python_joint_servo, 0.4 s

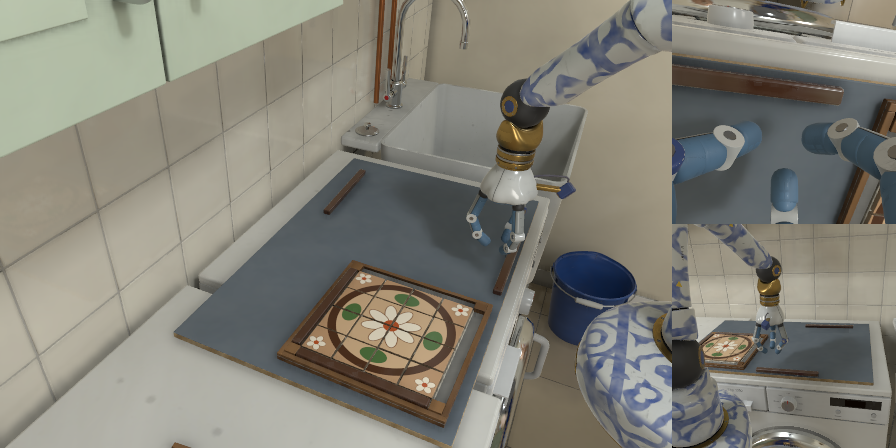R joints -22 16 -42 124 18 48 -101, 397 -85 89, -3 5 -100, 36 93 4, 28, tips 0 -24 145, 18 11 145, -18 11 144. Torso joints 518. Base. Camera 307 768 651, 36 -75 -55, -90 -44 2
arm.servo_j([-0.380, 0.284, -0.737, 2.163, 0.313, 0.835, -1.766])
arm.gripper.move(0.028)
arm.move_thumb(0.000, -0.024, 0.145)
arm.move_index(0.018, 0.011, 0.145)
arm.move_middle(-0.018, 0.011, 0.144)
torso.move(0.518)
base.move(0.000, 0.000, 0.000)

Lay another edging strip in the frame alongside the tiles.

arm.servo_j([-0.291, 0.308, -0.779, 2.206, 0.336, 0.735, -1.752])
arm.gripper.move(0.036)
arm.move_thumb(0.000, -0.027, 0.146)
arm.move_index(0.023, 0.013, 0.146)
arm.move_middle(-0.023, 0.013, 0.146)
